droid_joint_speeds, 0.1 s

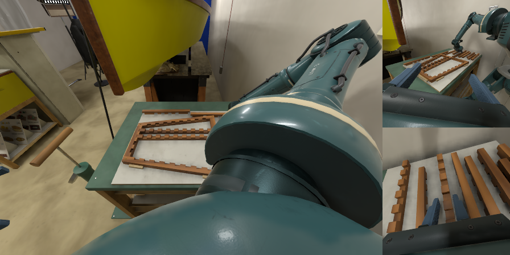R joints 29 112 -80 117 66 -84 -17, 63 -612 50, -61 -46 -65, -60 80 0, 30. L joints 35 28 -18 89 -58 89 -78, 446 97 216, -25 -97 -7, -94 26 -21, 110. Torso joints 341. Base. Head -53 43. Camera 79 -66 494, 44 -58 -69, -80 -60 0

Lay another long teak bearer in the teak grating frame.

[-0.02, -0.05, -0.02, -0.02, -0.02, 0.02, 0.04, 0.73, 0.00, 0.00, 0.00, 0.00, 0.00, 0.00, 0.00, 0.00, 0.000, 0.000, 0.000, 0.00, 0.00, 0.00]
